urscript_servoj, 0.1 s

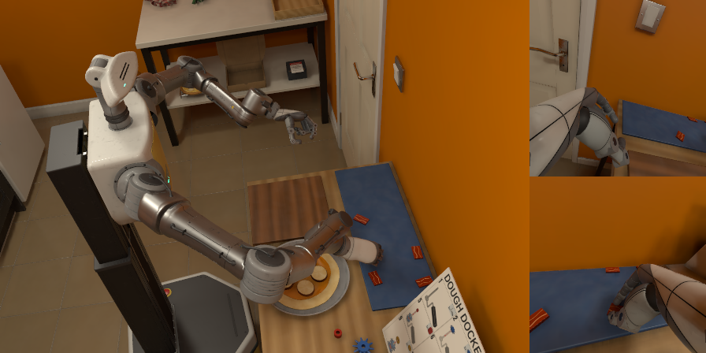R joints 64 68 -85 100 -152 45 -54, 680 -306 27, 32 38 -87, 80 -59 4, 5, tips 16 35 134, 17 66 135, 7 47 80, -11 44 71. L joints 34 64 -58 123 14 -37 120, 612 147 134, 16 -75 -64, -98 -21 0, 17, tips 16 -27 123, 18 -74 124, 7 -47 80, -11 -43 71. Torso joints 775. Base. Camera 295 -1196 1330, 8 71 -70, 97 -22 -12
servoj([1.1088, 1.1869, -1.4770, 1.7385, -2.6478, 0.7767, -0.9435]) # right
rq_move(243) # right
set_thumb([0.016, 0.035, 0.134]) # right
set_index([0.017, 0.066, 0.135]) # right
set_middle([0.007, 0.047, 0.080]) # right
set_ring([-0.011, 0.044, 0.071]) # right
servoj([0.5965, 1.1090, -1.0166, 2.1511, 0.2484, -0.6387, 2.0947]) # left
rq_move(213) # left
set_thumb([0.016, -0.027, 0.123]) # left
set_index([0.018, -0.074, 0.124]) # left
set_middle([0.007, -0.047, 0.080]) # left
set_ring([-0.011, -0.043, 0.071]) # left
set_torso([0.775])
set_base([0.000, 0.000, 0.0000])

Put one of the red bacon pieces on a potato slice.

servoj([1.1029, 1.1756, -1.4666, 1.7427, -2.6540, 0.8193, -0.9178]) # right
rq_move(242) # right
set_index([0.017, 0.067, 0.135]) # right
set_middle([0.006, 0.047, 0.080]) # right
servoj([0.5966, 1.1089, -1.0167, 2.1501, 0.2489, -0.6377, 2.0944]) # left
set_index([0.017, -0.074, 0.124]) # left
set_middle([0.006, -0.047, 0.080]) # left
